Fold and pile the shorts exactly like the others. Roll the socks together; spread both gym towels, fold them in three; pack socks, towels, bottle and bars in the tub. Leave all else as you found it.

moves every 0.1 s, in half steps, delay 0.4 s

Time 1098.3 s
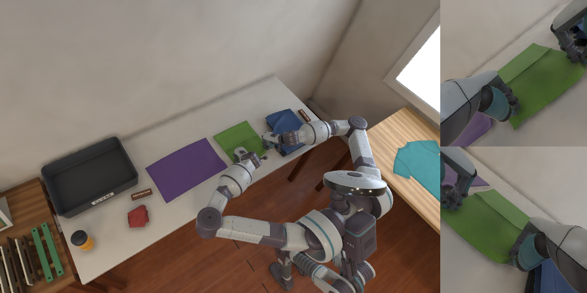C557 R610880499498600502433497574000t519545654i526563655m505563653e741830509 L565880468499600502544502410000t521447653i533438655m506443652e515812346

R483472523492500494500 L485474524491500495500
R490482515 L490484515t501501500i501499499m500493502
R498492506498500499500
L500498500500500500500i501500499
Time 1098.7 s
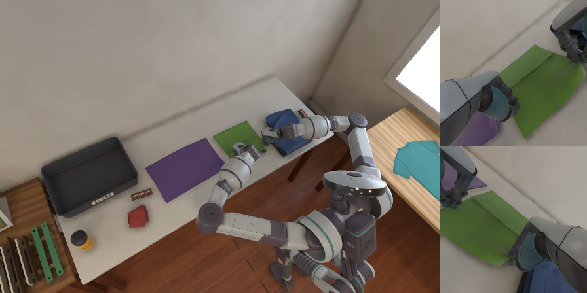C557 R608872502503600496433505574000t519544654i526563655m505562653e738825510 L563872471502600495543495410000t521447653i530437655m506443652e516806349

R500500500 Lt502488496i500509497m500501500
Lt501491497i499507498
Lt501498499i500503499m500501500
Lt501499500i500501499
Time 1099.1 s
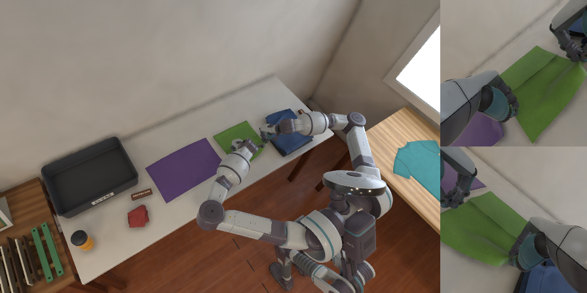C557 R607869505506600493433509574000t519544654i526563655m505562653e735822511 L562869474504600492543491410000t521449653i530434655m506437654e517804352

hold
Lt501498499i500502499
hold
hold
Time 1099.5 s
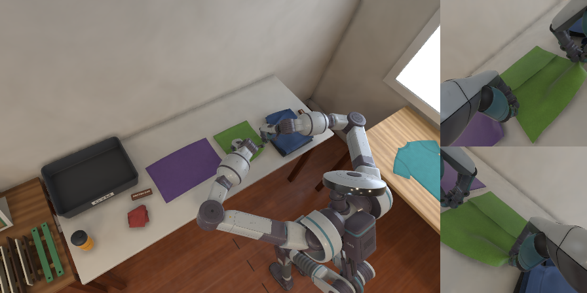C557 R606869505506600493433509574000t519544654i526563655m505562653e735822511 L561869474504600492543491410000t520448653i530435655m506437654e517804352

L503506497502500501500
L505510494503500503500t501502500i500498500m500496500
L508512491506500502500t500514501i500489501m500490500
L509510492t501517501i500478501m500478501
L506510492504500501500t500521500i499483500m500483500
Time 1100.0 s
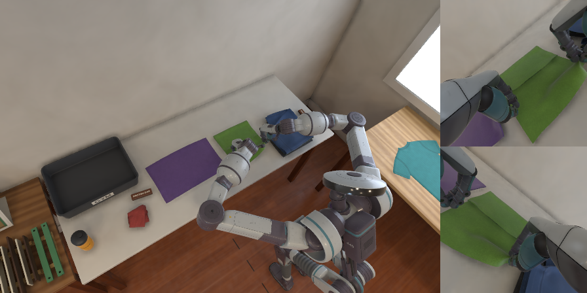C557 R607869505506600493433509574000t519544654i526563655m505562653e735822511 L561869474504600492543491410000t521448652i531434655m506437654e517804352

L506512492505500504500t500514500i499487499m500486500
L506512492505500504500m500493500
L506510492504500501500i500497500e501498496
L508510494504500501500e500498494
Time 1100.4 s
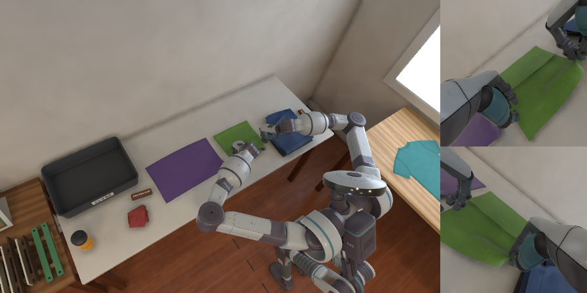C557 R607869504506600494433509574000t519544654i526563655m505562653e735822511 L563871472503600495543495410022t521462653i531419656m506421655e516806350

L508510494506500502500
L508514491504500501500
L506510492504500501500
L506510492505500504500
